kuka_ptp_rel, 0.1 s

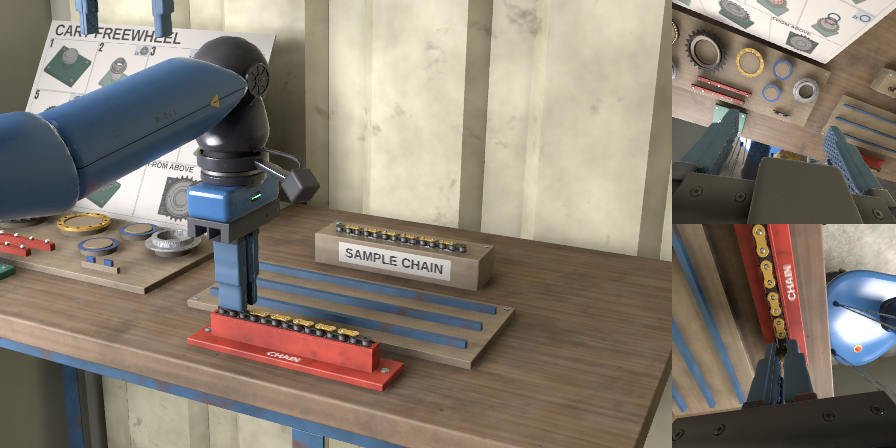R joints 19 -8 109 0 -101 -100, 371 -318 56, 0 0 -100, -99 17 0, 9. L joints -28 50 65 0 -115 28, 617 -67 293, 0 0 -100, 0 -100 0, 94. Torso joints 806. Base. Camera -434 -676 420, 91 29 -31, 30 -95 0

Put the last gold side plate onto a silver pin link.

R: PTP_REL {A1 -0.10, A2 0.01, A3 -0.32, A4 -0.02, A5 0.28, A6 0.10}
R: GRIP(6.9)
L: PTP_REL {A1 0.04, A2 0.09, A3 -0.25, A4 0.02, A5 0.13, A6 -0.03}
